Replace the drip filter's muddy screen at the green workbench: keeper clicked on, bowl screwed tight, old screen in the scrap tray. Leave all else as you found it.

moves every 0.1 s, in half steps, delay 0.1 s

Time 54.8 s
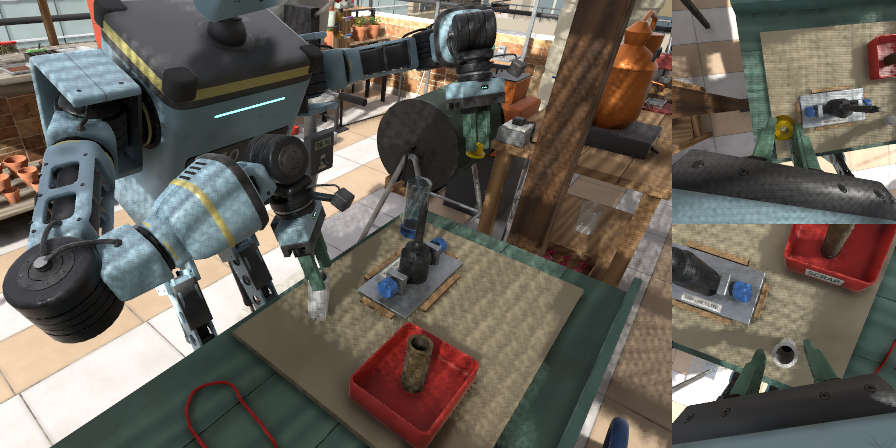C533 R499621392532595495485500401052e426589345 L575586454517595472413501450023e562555543

R500532500
R500518500
R500510500
hold
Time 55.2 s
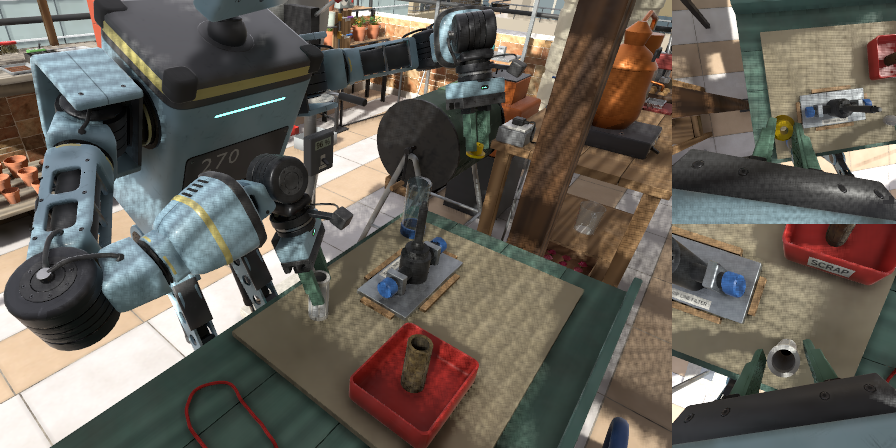C533 R499627392532595495485500401052e424593346 L575586454517595472413501450023e562555543

R500500500
R500498500500500500481
hold
R500500500
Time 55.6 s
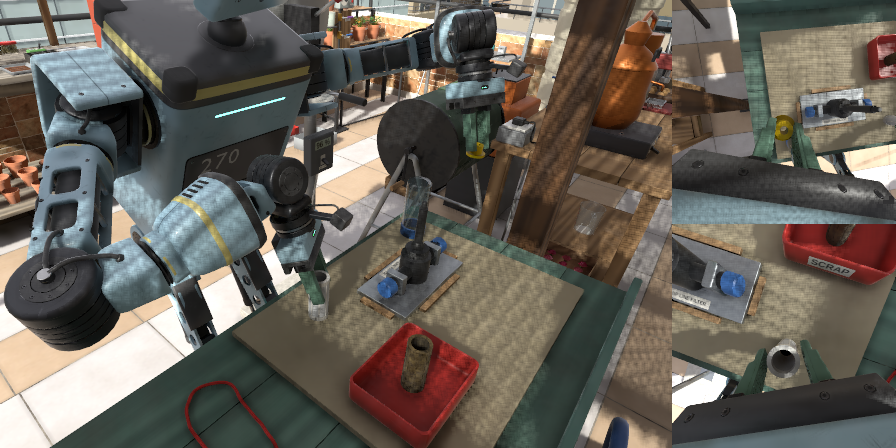C533 R499628392532595495485500401038e424593346 L575586454517595472413501450023e562555543

R500500500500500500497
hold
R500500500500500500496
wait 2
R500478500e505482496
R500452500
R503424503
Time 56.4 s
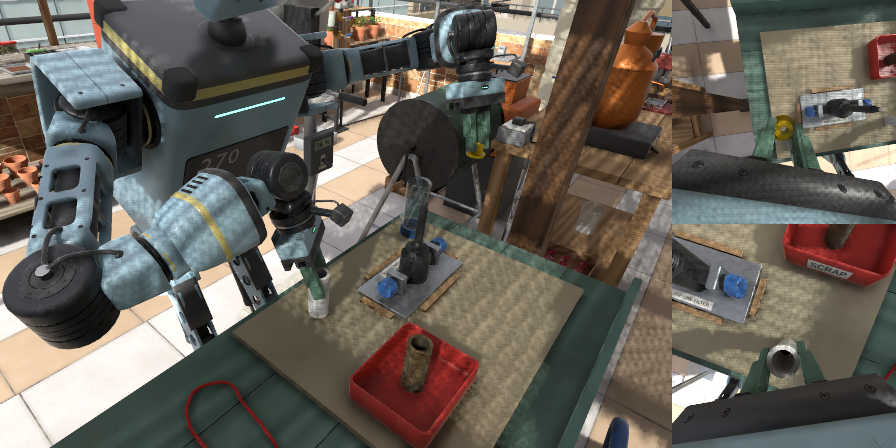C533 R499624392532595495485500401035e424592346 L575586454517595472413501450023e562555543

R509406505
R520398511e545438504
R533400520e551418506
R551408530e563414518
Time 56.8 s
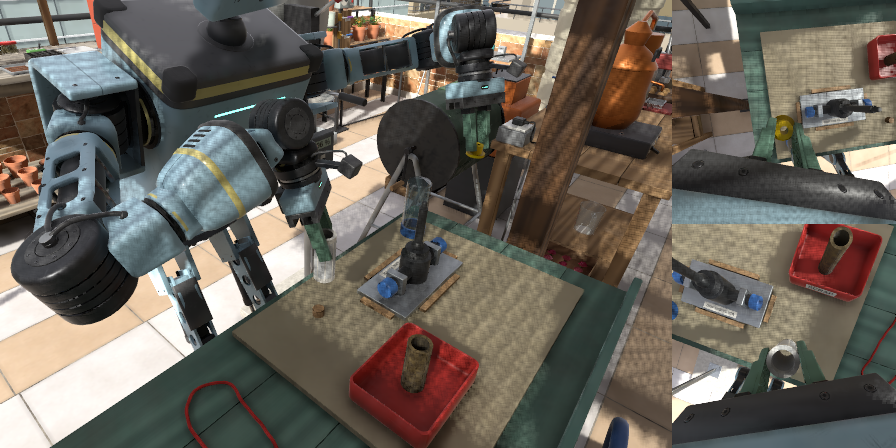C533 R502604394532595495485500401035e431581345 L575586454517595472413501450023e562555543

R563420538e564414526
R573434542e570426539
R581442545
R585450550
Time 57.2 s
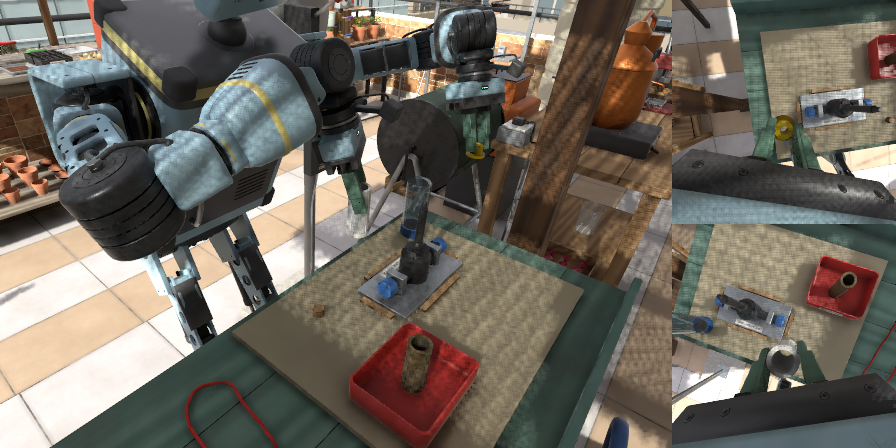C533 R516587402532595495485500401035e446563351 L575586454517595473413501450023e562555543

R586456551
R589468552
R588484551
R573500542
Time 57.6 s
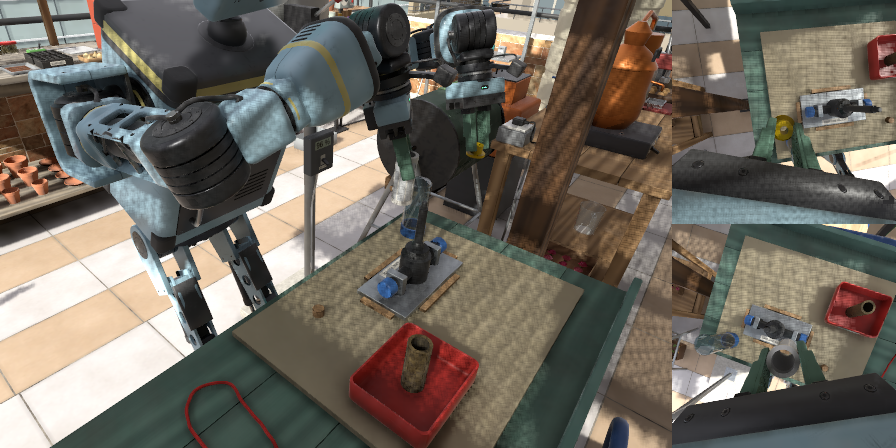C533 R535579414531595495485500401035e462555366 L575586454517595473413501450023e562555543

R552508527
R525506513
R506504504
R500502500
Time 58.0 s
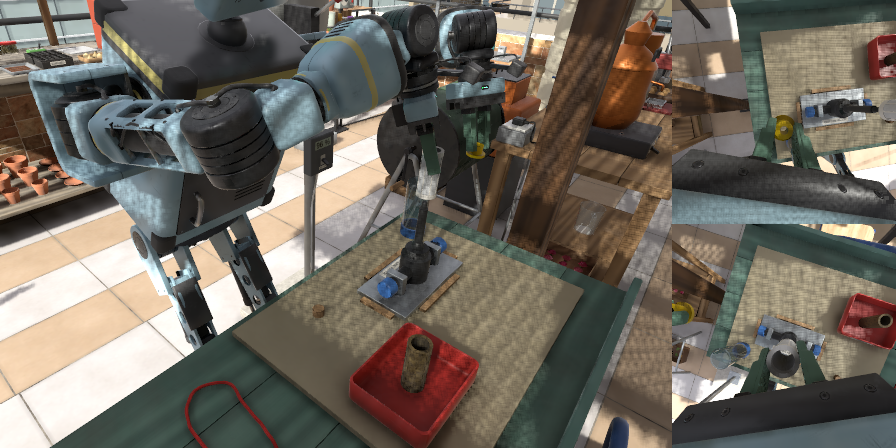C533 R544580419532595495485500401035e470553376 L575586454517595472413501450023e562555543

hold
R502504499
R502524499
R499550498
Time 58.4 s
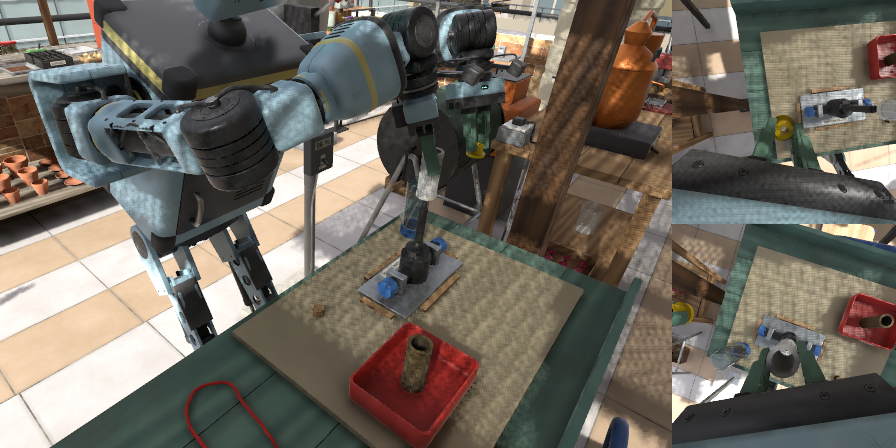C533 R544581419532595495485500401035e470554376 L575586454517595472413501450023e562555543

R499574498
R500586500
R501582502
R500568500
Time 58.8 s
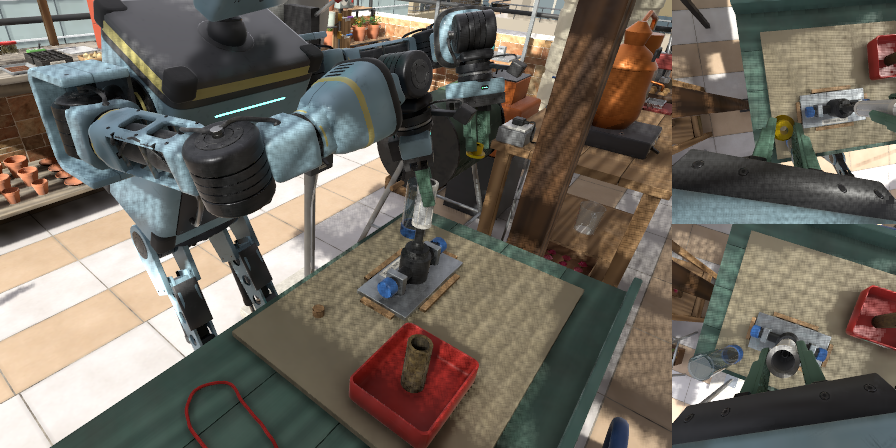C533 R544597419532595495485500401035e470562373 L575586454517595472413501450023e562555543

R498550501
R500536500
R500522500
R500514500
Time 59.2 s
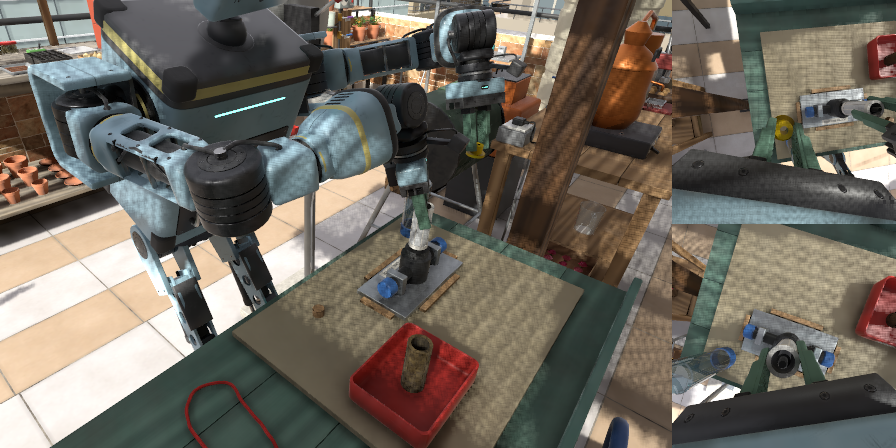C533 R544607419532595495485500401035e469568372 L575586454517595472413501450023e562555543

hold
R500506500500500500521
hold
hold
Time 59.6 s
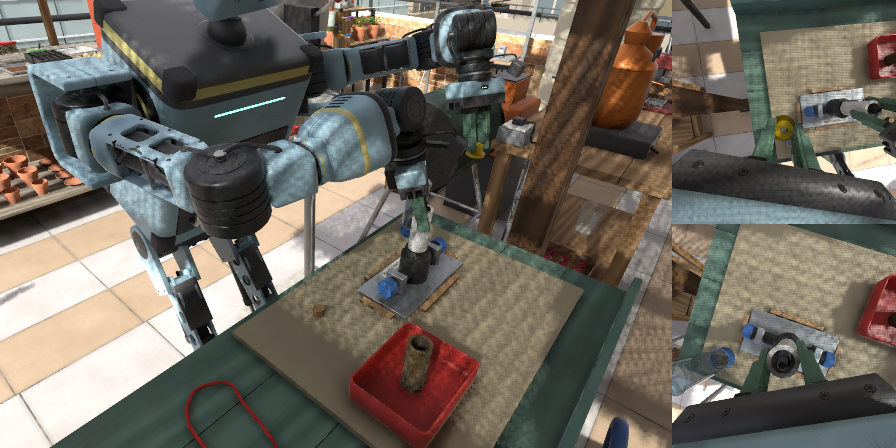C533 R544608419532595495485500401042e469569372 L575586454517595472413501450023e562555543

hold
hold
hold
R500476500
R500450500500502500500
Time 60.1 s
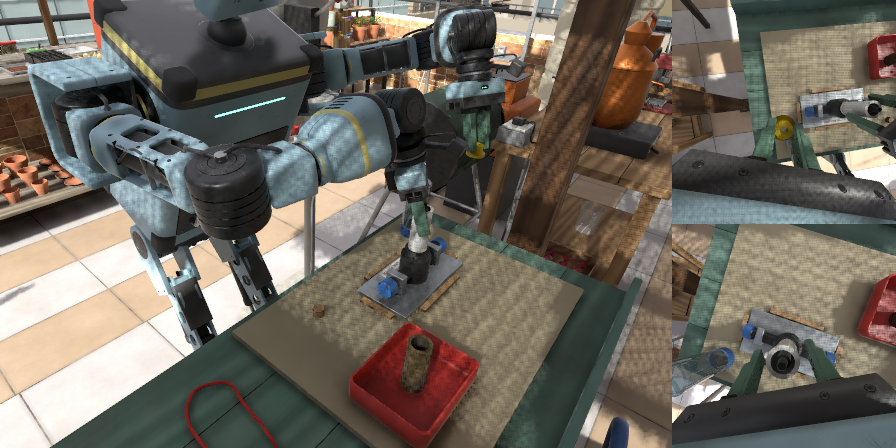C533 R544608419532595495485500401056e469569372 L575586454517595472413501450023e562555543

R499426498500504500500
R490418493500506500540
R464440474500506500540
R436474454500506500540 L497500497
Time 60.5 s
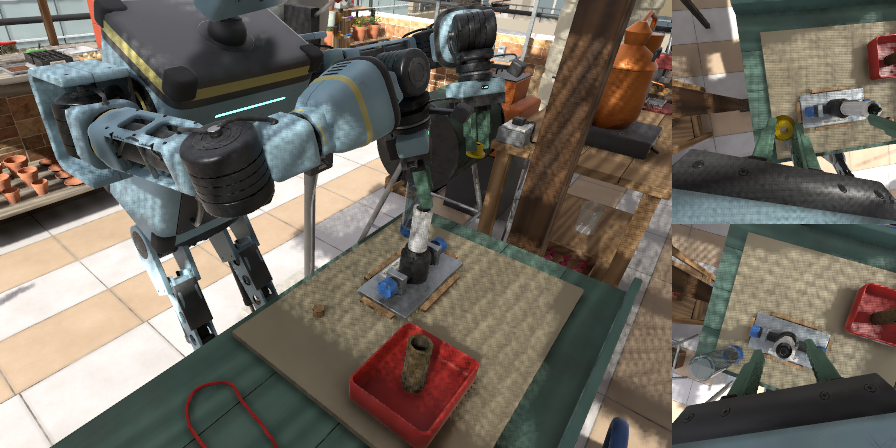C533 R541592417532594494481500402071e467560371 L575586454517595472413501450023e562555543

R421496445500506500539 L482504484499504498500
R417504445501506502500 L462506469499510498500
R417508445501506502500 L444508453500516500500e510488463
R417508445501506502500 L433512442500518500500e510484448
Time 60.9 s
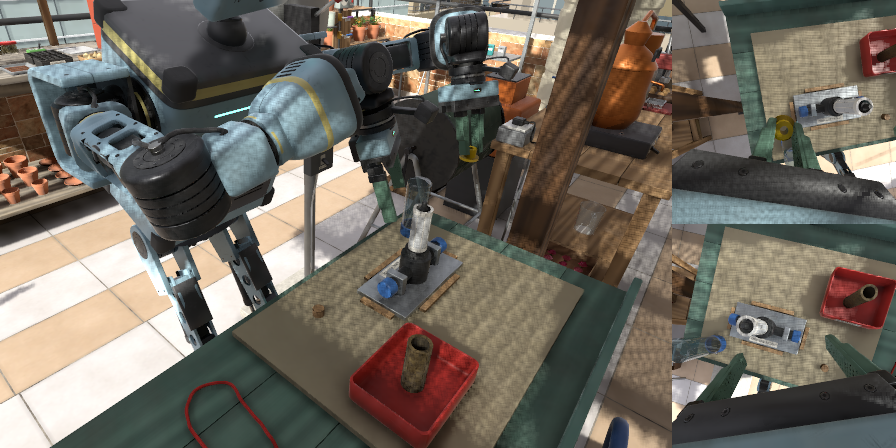C533 R526591406532594493477500403110e457562360 L569587449516594471411501455023e563555541

R418506444500506500500 L426512437500520500500
R418508444500506500500 L424512437500520500500
R419508446501504502500 L427512438498520501500
R423506451501504502500 L431512443498518501500
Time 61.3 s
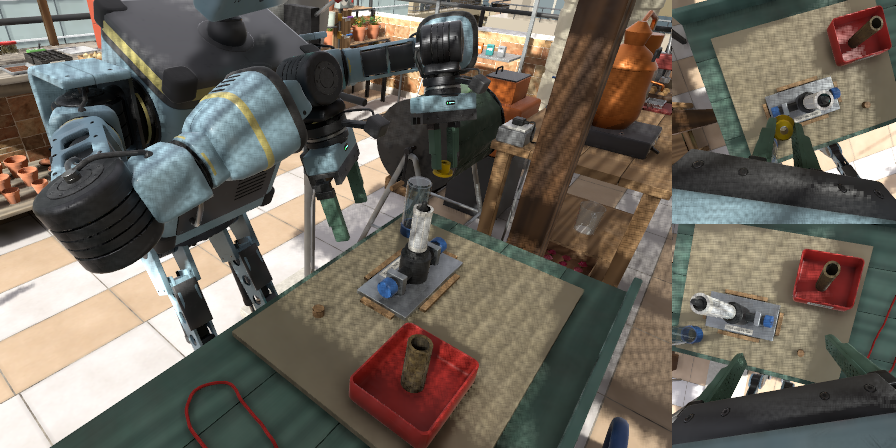C533 R508593394532594492473501404110e441565348 L553589435512594469405501468023e565552528

R439504461499504503500 L445508454498514501500
R457504473499504503500 L462506469500510500500
R481502487 L483504486500506500500
R496500495500500500500
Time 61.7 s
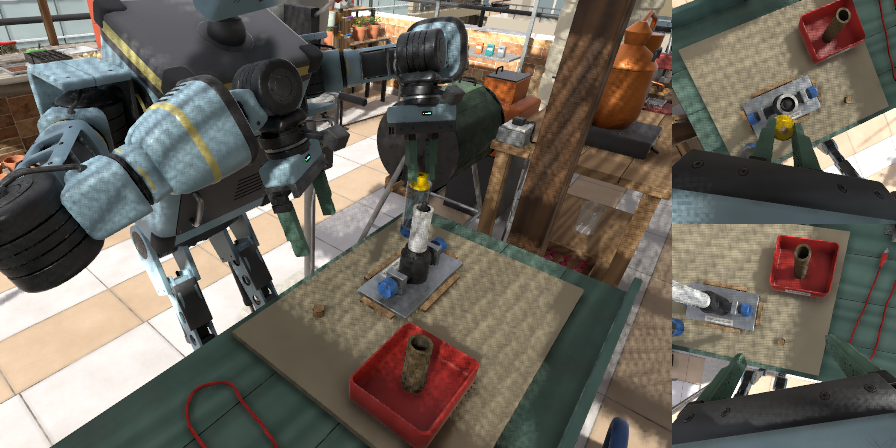C533 R496594387531595491470500405110e426567342 L542591427509594468403501478023e566552516

hold
L500500500
L500500496
L504500481e498492486
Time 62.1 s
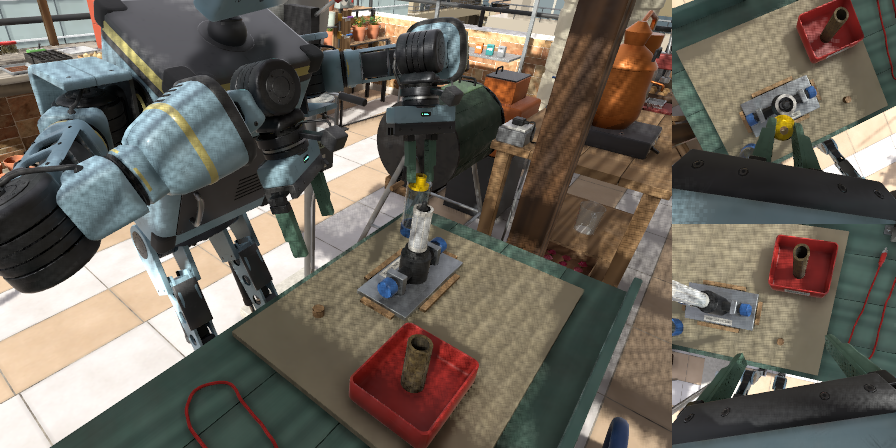C533 R496594386531595491471500404110e425567342 L542591426508594467402501478023e566552515

L508502468
R500500500 L510506463
L509510465
L504510479
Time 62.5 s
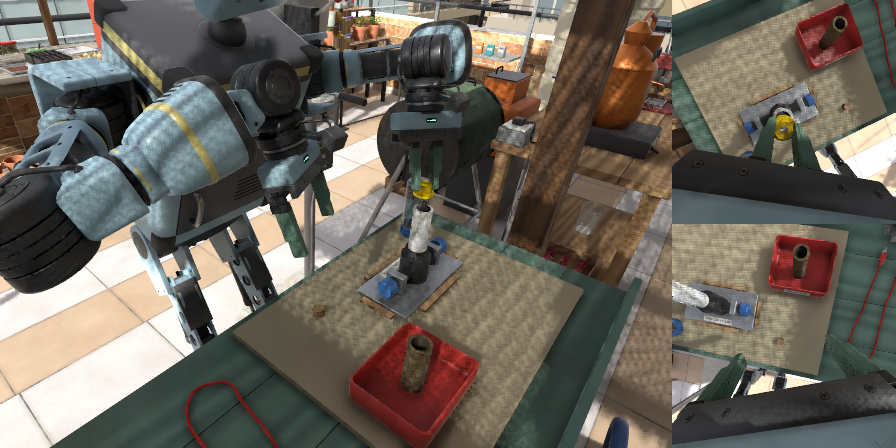C533 R496594386531595491471500404110e425567342 L544593419508594468402501478023e565552509

L501510493
L500514500
L501518502
L501524502
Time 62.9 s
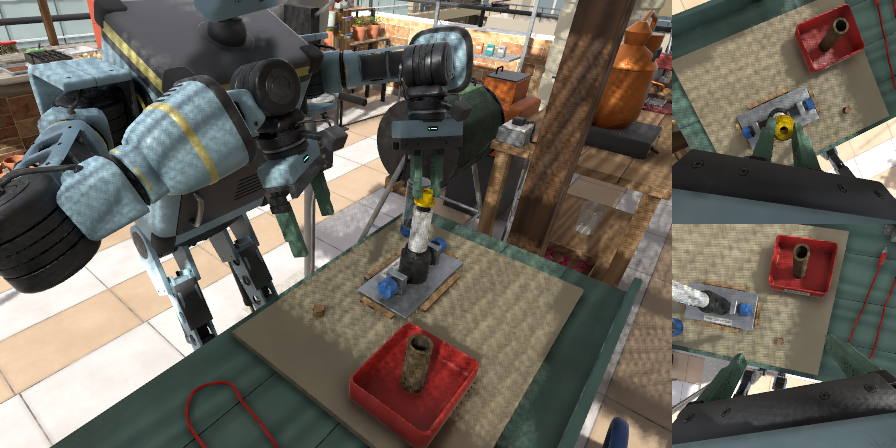C533 R496594387531595491471500404110e425567342 L544595418509594468402501478023e565553508

L500530500
L500528500
L500532500500500500500
L499538498
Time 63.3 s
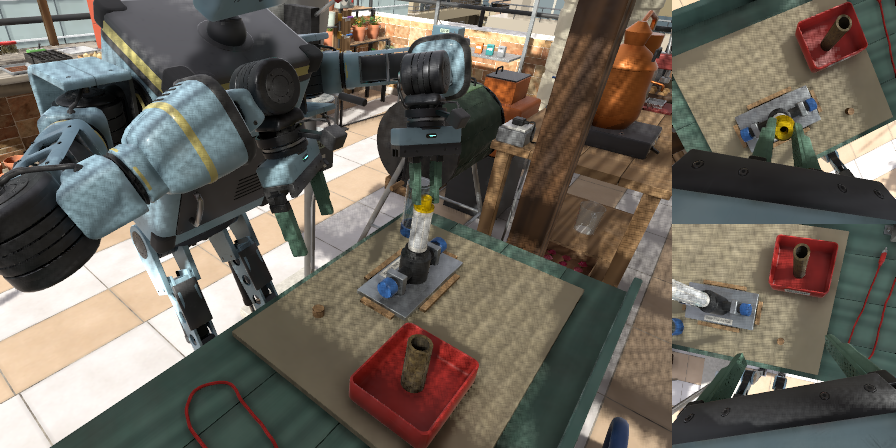C533 R495593387531595491471500404110e425567342 L544598418509594466402501478023e566555509

hold
L500526500
L500510500
L500500500
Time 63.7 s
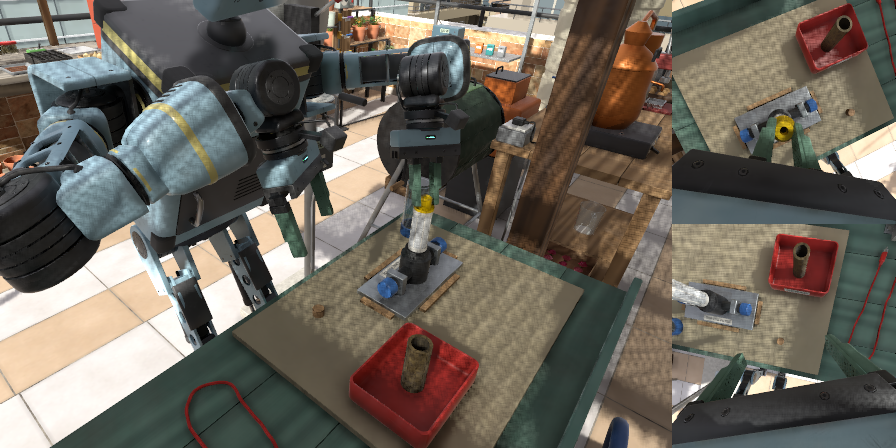C533 R495594387531595491471500404110e425567342 L544599418509593465403501478022e566555509

L500494500
L499492498
hold
hold
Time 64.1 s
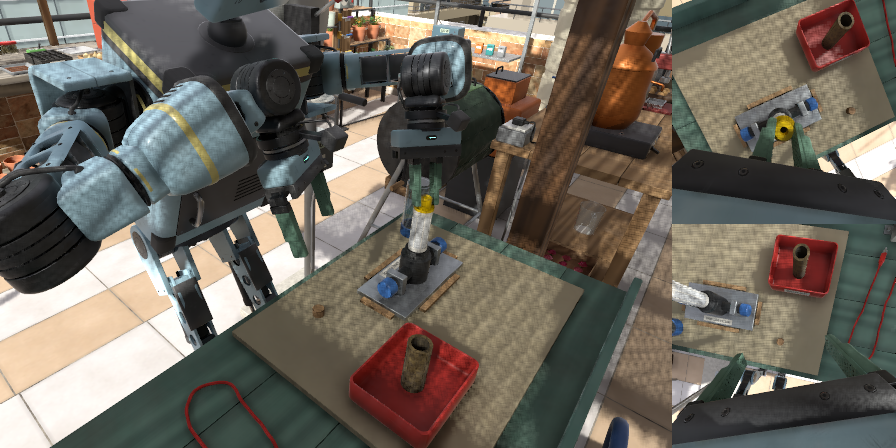C533 R496594387531595491471500404110e425567342 L544599418509594467402501478022e566555508

hold
L500492500500500500526
hold
hold
hold
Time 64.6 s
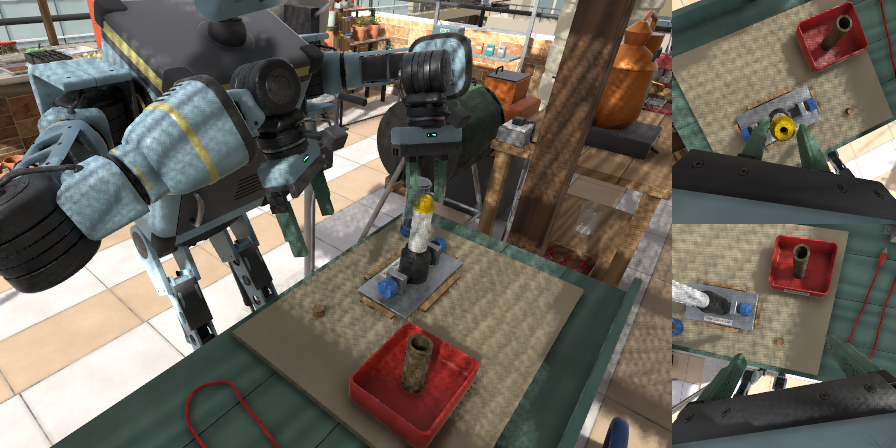C533 R496594386531595491471500404110e425567342 L544597418509594467403501478045e565554508

L500502500
hold
L499488503503496501500
L500466504506490504500
L499454522509484505532e494468501
